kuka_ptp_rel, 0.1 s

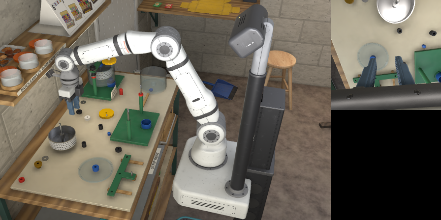R joints -10 22 87 0 70 11, 601 95 268, 1 0 -100, -1 -100 0, 33. Torso joints 530. Base. Camera -54 1167 1166, 20 -78 -60, -97 -26 1

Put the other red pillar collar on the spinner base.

PTP_REL {A1 0.00, A2 0.13, A3 0.29, A4 0.00, A5 -0.42, A6 0.01}
